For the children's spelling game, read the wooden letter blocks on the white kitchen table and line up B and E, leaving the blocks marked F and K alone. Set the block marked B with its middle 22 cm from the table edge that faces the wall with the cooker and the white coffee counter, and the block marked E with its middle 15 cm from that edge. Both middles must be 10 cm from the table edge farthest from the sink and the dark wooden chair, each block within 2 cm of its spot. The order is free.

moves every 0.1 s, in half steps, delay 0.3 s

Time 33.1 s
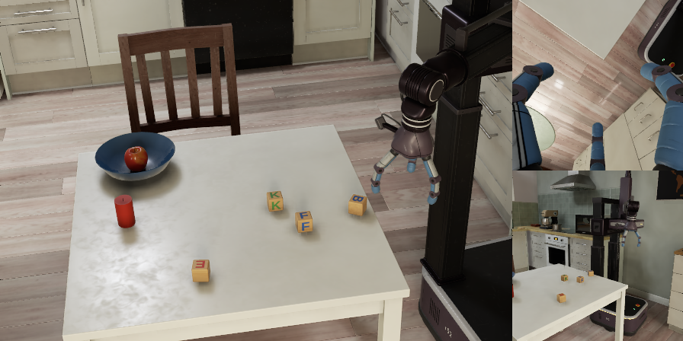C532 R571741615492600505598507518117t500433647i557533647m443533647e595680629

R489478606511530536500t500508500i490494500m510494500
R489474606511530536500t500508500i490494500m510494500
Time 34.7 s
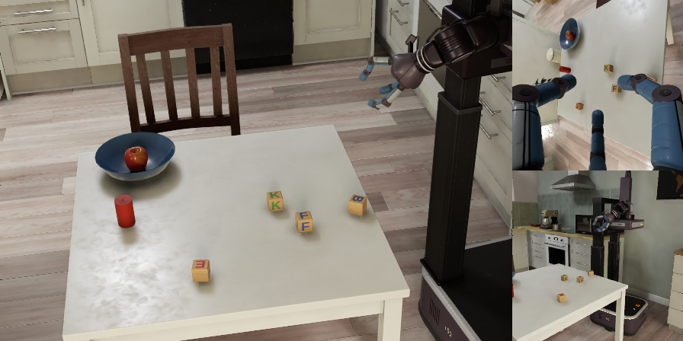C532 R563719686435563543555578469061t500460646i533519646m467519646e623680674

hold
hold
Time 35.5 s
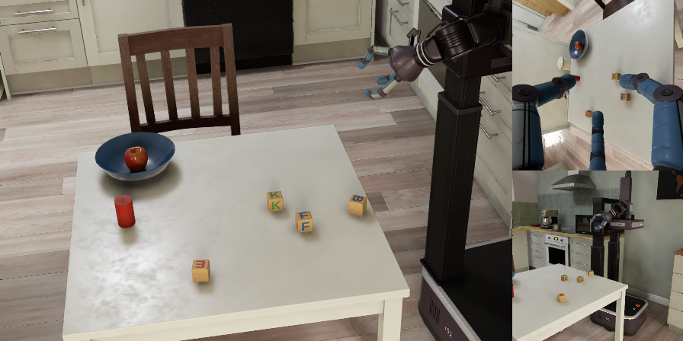C532 R562716691433558546548581468063t500460646i534520646m466520646e624680677

R500546500e501546502
R500554500e501552502
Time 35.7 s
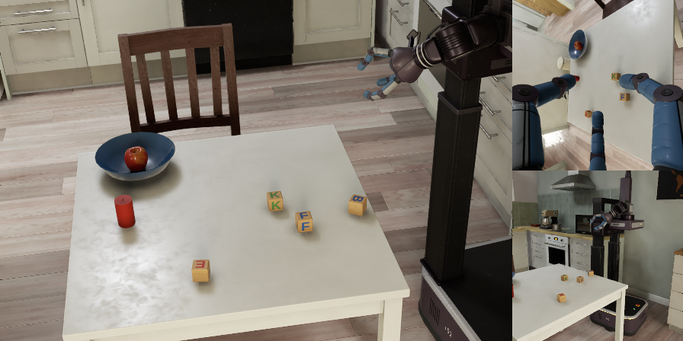C532 R562717691433558546548581468063t500460646i534520646m466520646e624681677

R500564500e499556503
R500572500e498558504
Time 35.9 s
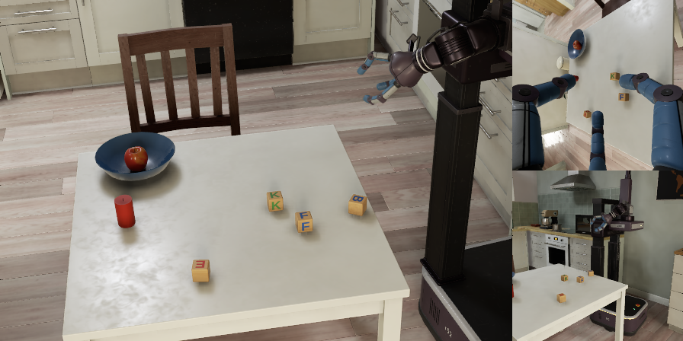C532 R562722691433558546548581468063t500460646i534520646m466520646e624686677

R500570500e498558504
R500566500e499558503
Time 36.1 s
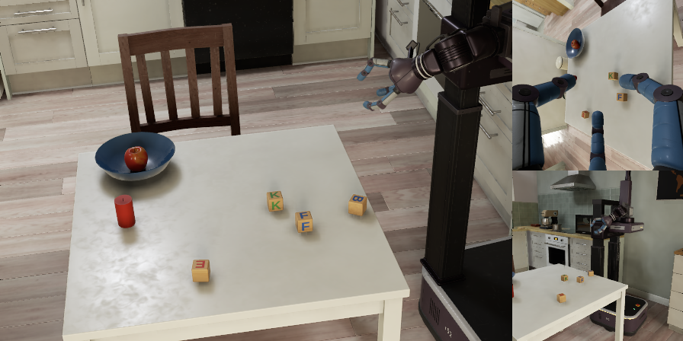C532 R562725691433558546548581468063t500460646i534520646m466520646e624688677

R502564499e501558502
R502562499e501558502
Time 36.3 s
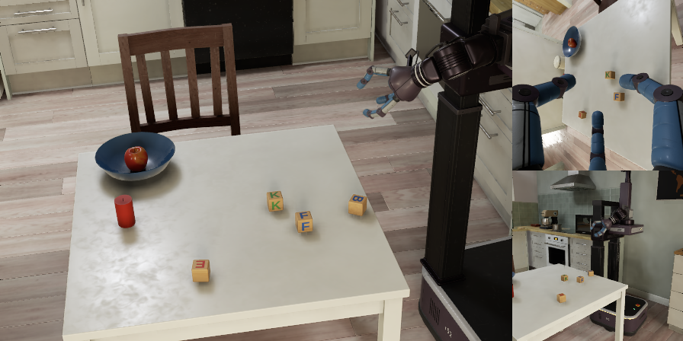C532 R562731691433559545549581467063t500460646i534520646m466520646e624693677

R500566500e501558502
R500564500e499558503
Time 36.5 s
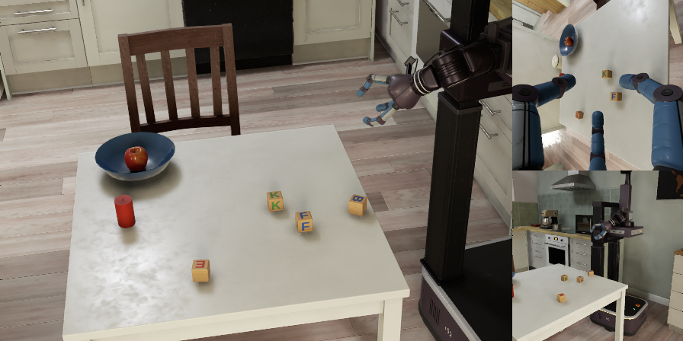C532 R562736691433560545549580467063t500460646i534520646m466520646e624698677

R500564500e499558503
R500564500e501558502
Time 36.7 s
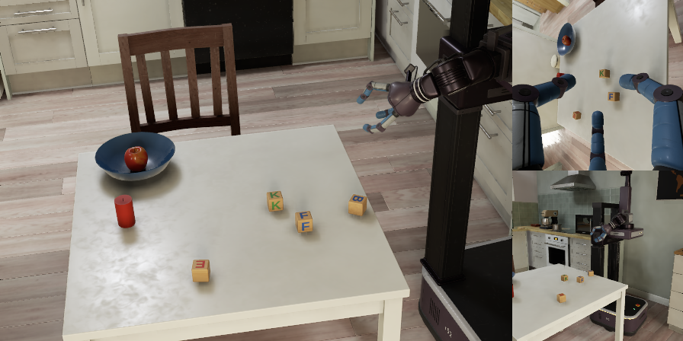C532 R562741691433559545549580467063t500460646i534520646m466520646e624703677

R500564500e501558502
R500562500e501558502
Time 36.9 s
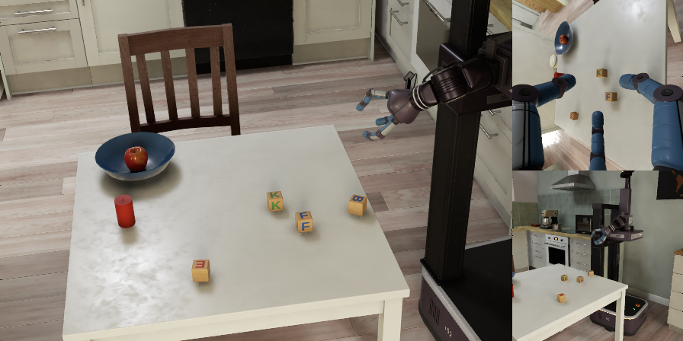C532 R562746691434560545550580467063t500460646i534520646m466520646e624708677

R500562500e501558502
R500562500e501558502
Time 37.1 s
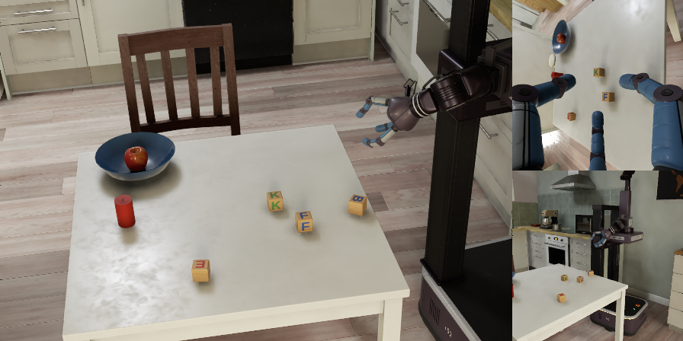C532 R562751691433560545550580467063t500460646i534520646m466520646e624713677

R500564500e501558502
R500564500e501558502
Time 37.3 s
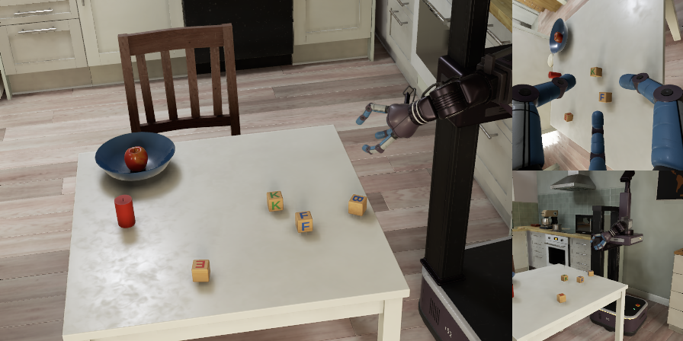C532 R562756691433559545549580467063t500460646i534520646m466520646e624718677

R500566500e499558503
R500564500e501558502
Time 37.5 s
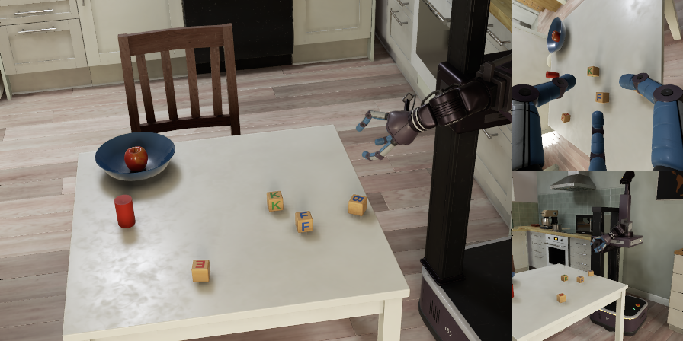C532 R562761691433559545549580467063t500460646i534520646m466520646e624723677

R500562500e501558502
R500564500e501558502
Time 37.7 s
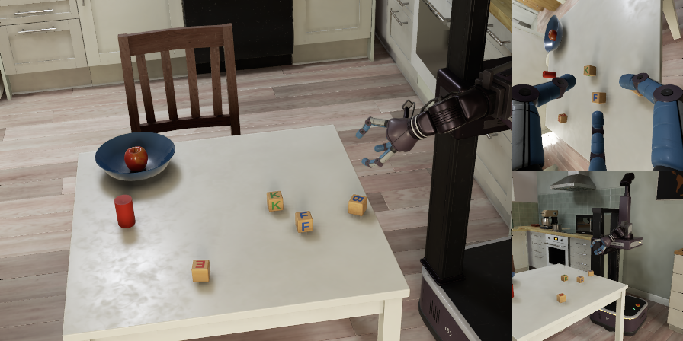C532 R562766691433559545549580467063t500460646i534520646m466520646e624728677

R500564500e501558502
R500562500e501558502
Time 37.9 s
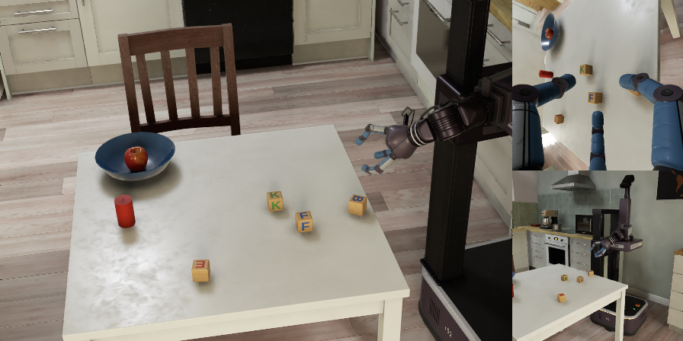C532 R562771691433560545550580467063t500460646i534520646m466520646e624733677

R500562500e501558502
R502564499e501558502
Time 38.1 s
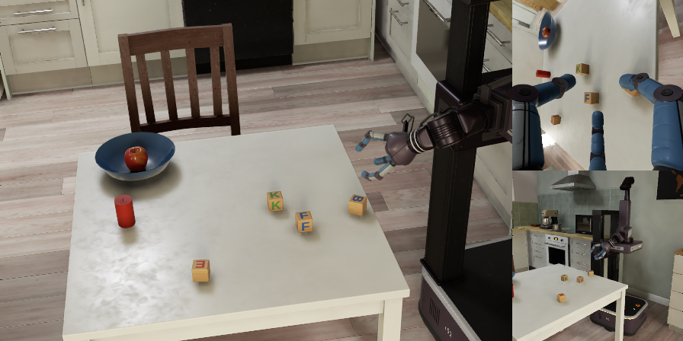C532 R562776691433559545549580467063t500460646i534520646m466520646e624738677

R502566499e501558502
R500562500e501558502
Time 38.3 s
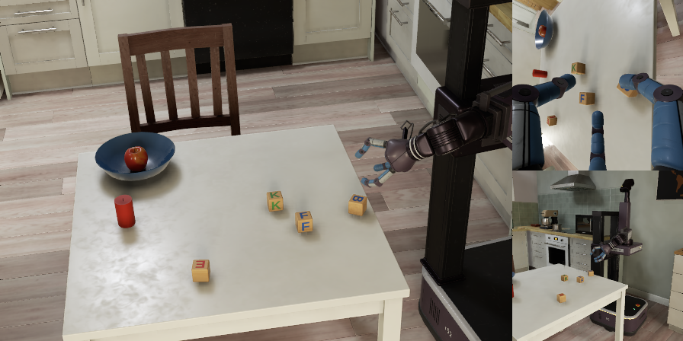C532 R562782691433559545549581467063t500460646i534520646m466520646e624746677

R500556500e503558501
R500548500e504556500
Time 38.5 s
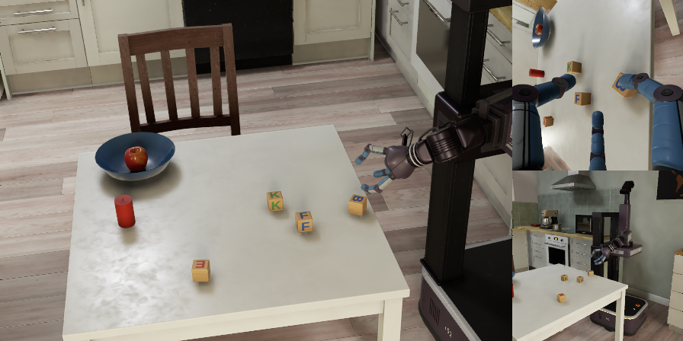C532 R562787691433560545549580467063t500460646i534520646m466520646e624751677

R500538500e504544500
R500526500e503528501
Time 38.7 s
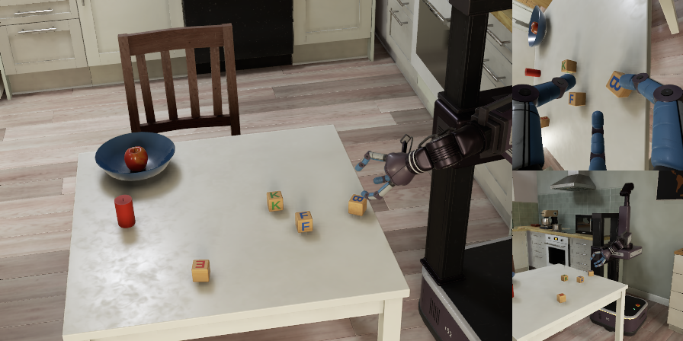C532 R562792691433559545549581467063t500460646i534520646m466520646e624756677

hold
hold
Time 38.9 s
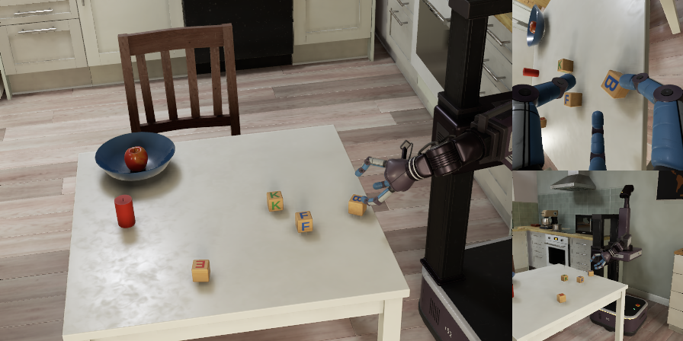C532 R562796691433558546548581468063t500460646i534520646m466520646e624760677

hold
R495502503499496498500
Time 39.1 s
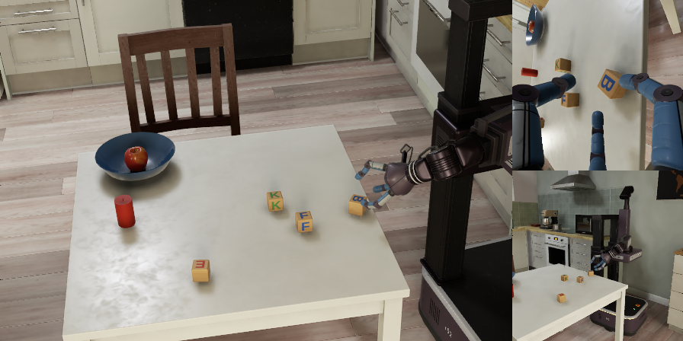C532 R562797691433558546548581468063t500460646i534520646m466520646e624761677

R489508509496494498500
R476520518492490491500
R468532525489488483500
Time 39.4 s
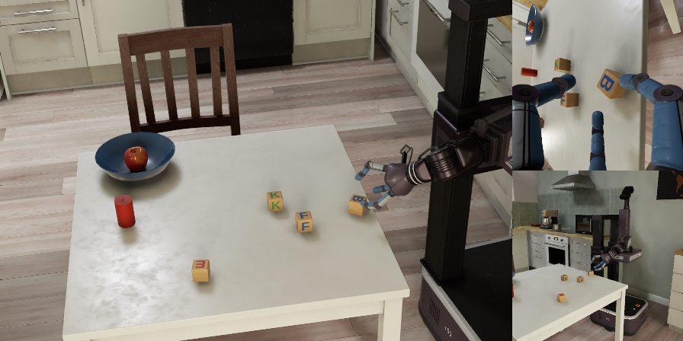C532 R562797691433558546548581468063t500460646i534520646m466520646e624762677

R467542523486488478500
R473544517485492476500
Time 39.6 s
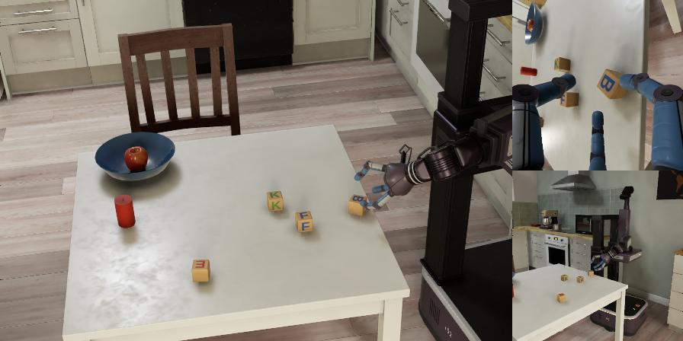C532 R561798691432559544549581468063t500460646i534520646m466520646e624762678

R481540512486496478500
R485532507490498480500t500502500i498499500m502499500
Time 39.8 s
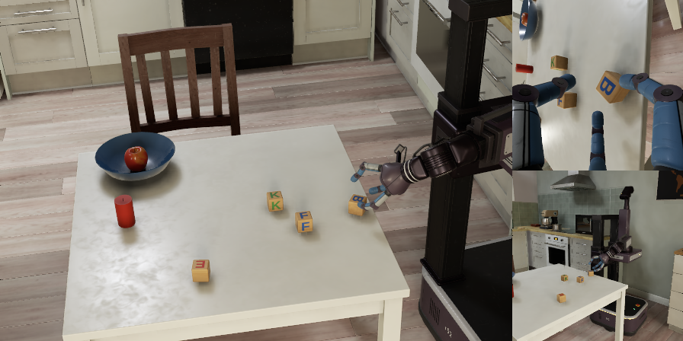C532 R559800693433563540553578467063t500460646i534520646m466520646e621762681

R490524506492500484500t500504500i496498500m504498500
R495516503495500489500t500504500
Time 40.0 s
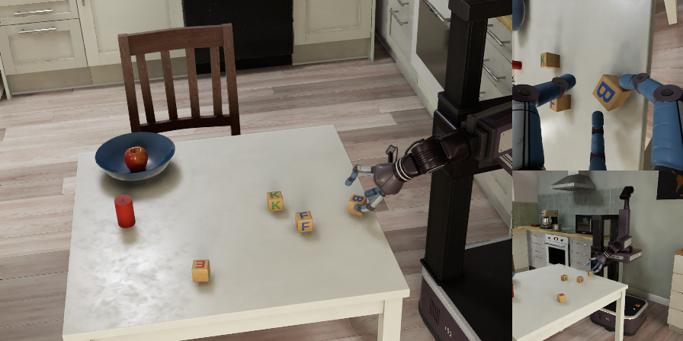C532 R556805695438570535561571465063t500460646i534520646m466520646e616762686

R497510502496500493500t500501500i499500500m501500500
Rt500504499i495497499m505497499
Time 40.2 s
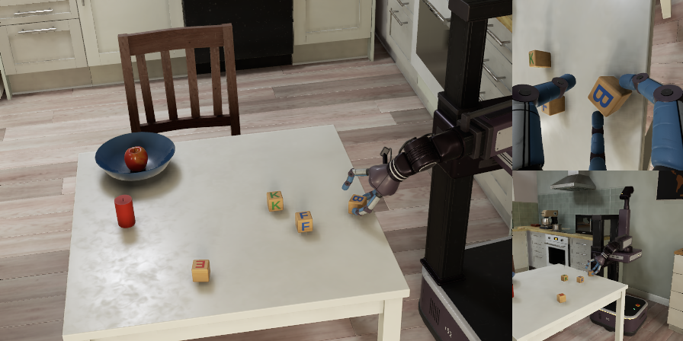C532 R555807696441574533564568464063t500460646i534520646m466520646e614762686

Rt500502500i499499500m501499500
Ri497498500m503498500
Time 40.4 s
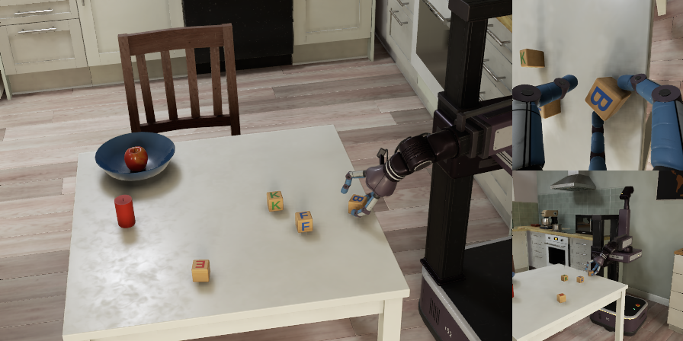C532 R555809696444577531567564462057t500463646i532518646m468519646e612762687

Rt500505499i493496499m506496499
Rt500508498i489494497m510494497
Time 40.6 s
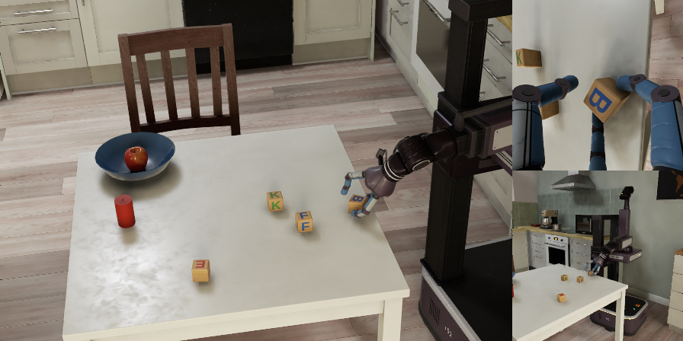C532 R555810696445578530568563462056t500464646i531518646m469518646e611762688

Rt500503501i498499501m502499501
Rt500506501i502502501m498502501
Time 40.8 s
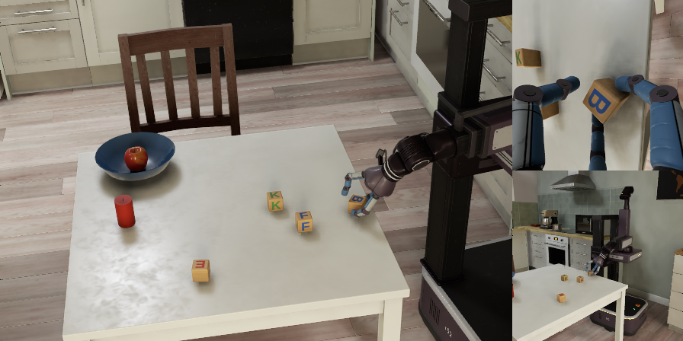C532 R554810696445578530568563462052t500466646i529517646m471517646e611762688

Rt500508502
Rt500511500
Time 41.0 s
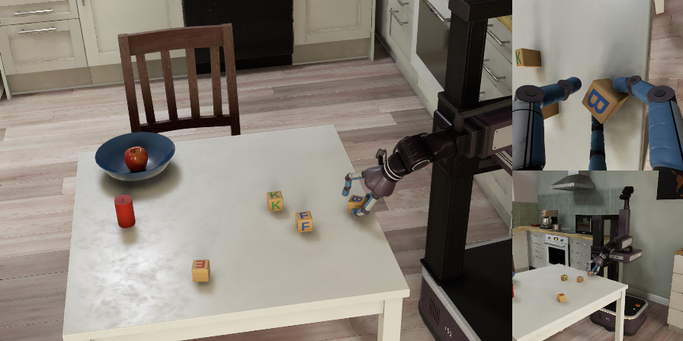C532 R554810696445578530568563462045t500469645i526515646m473515646e611762688

Rt500506500i498499500m502500500
Rt500501498i493496498m507496498
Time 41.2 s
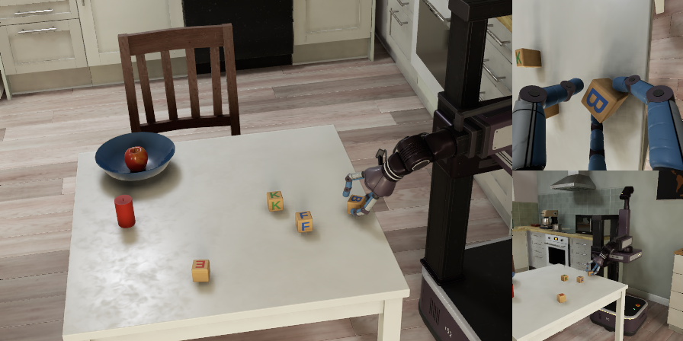C532 R554810696445578530568563462045t500471646i527515647m472515646e611762688

Rt500502498i489493497m511494497
Rt500505497i488493496m513493496
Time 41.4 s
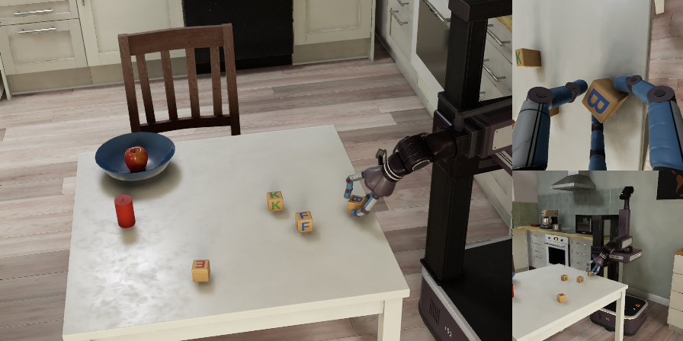C532 R554810696445578530568563462042t500479647i528517647m471516647e611762688

Rm511495496
Ri489497497m511496497
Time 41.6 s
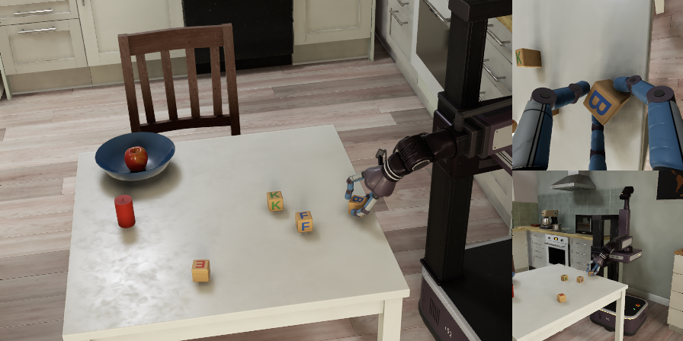C532 R554810696445578530568563462039t500479646i527515646m473515646e611762688

hold
Rt500503498
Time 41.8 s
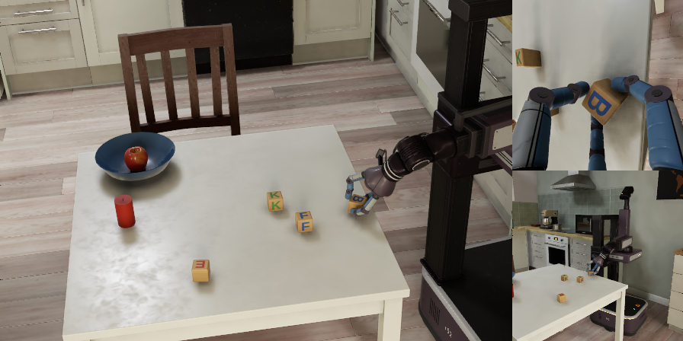C532 R554810696445578530568563462036t500480645i526513646m474513646e611762688

hold
hold
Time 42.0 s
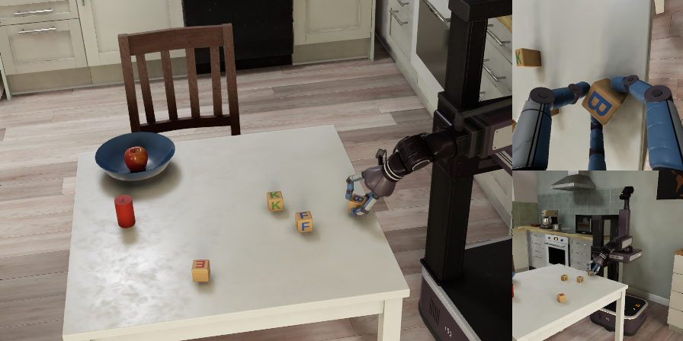C532 R554810696445578530568563462036t500481645i526513646m474513646e611762688

R500486496505500508500
R498472489509500518500i489497496
R491456470514498526500t500503499
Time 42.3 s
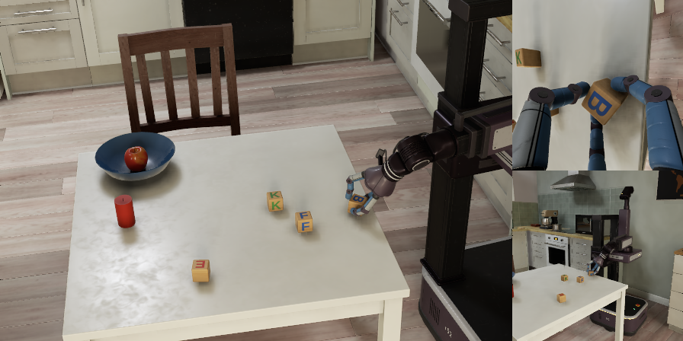C532 R555810696445578530568563462036t500480645i526513646m474513646e611762688

R481448451516496530500
R467448424516488530500
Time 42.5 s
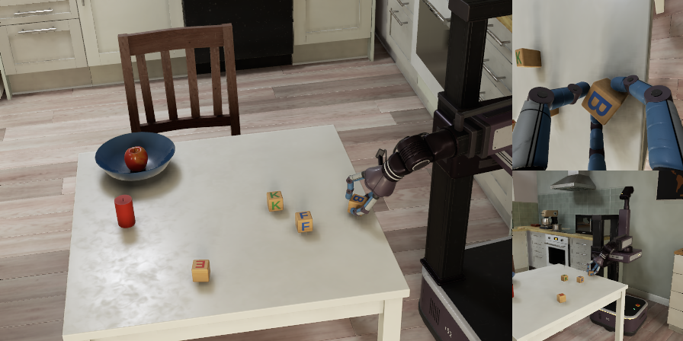C532 R554809696444577531567564462035t500481644i526513646m474513646e612762687

R453454407511480526500m512497496
R442466392507470519500
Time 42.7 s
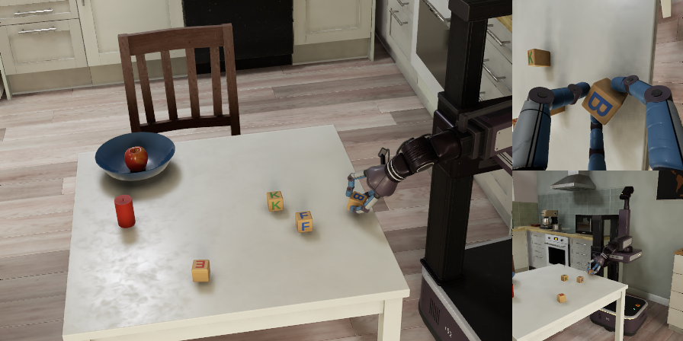C532 R554806695439572533562570465035t500481644i526513646m474513646e614762685

R437478384505462511500
R436490382503456505500
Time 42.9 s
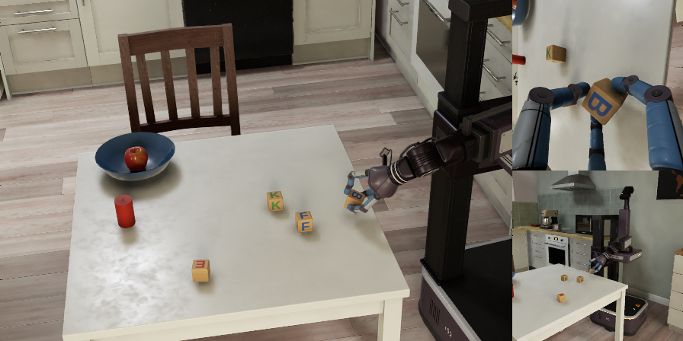C532 R550800687430562535556578471035t500481644i526513646m474513646e615762677

R434496383501452502500
R435500385500450500500t500502500
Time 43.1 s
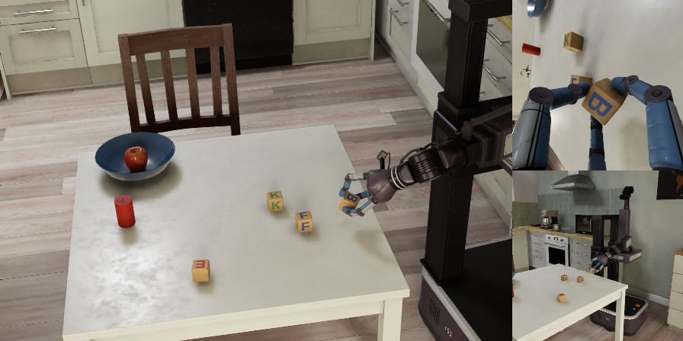C532 R547798680426559532554581476035t500481644i526513646m474513646e614762674

R432502384499452498500i488497496
R432508384500456496500
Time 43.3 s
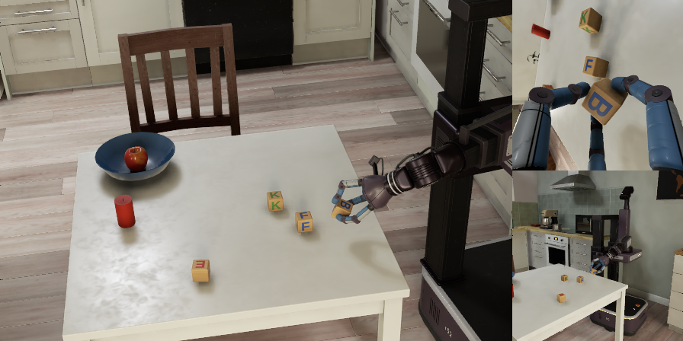C532 R541797670421557524554582484035t500481644i526513646m474513646e610762669

R432514387499462491500
R438524397500472486500
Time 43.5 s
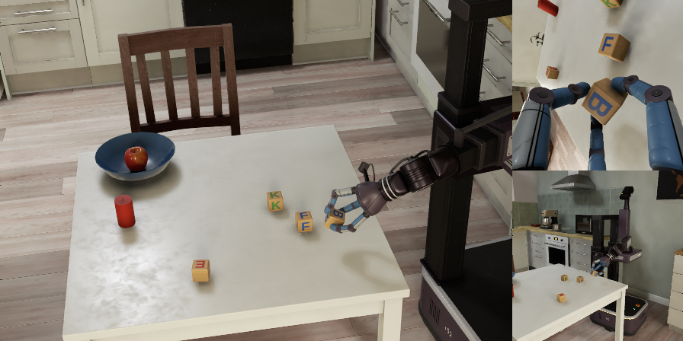C532 R534797658418557509556582494035t500481645i526513646m474513646e604762665

R447530413502482480500
R460536436501490476500
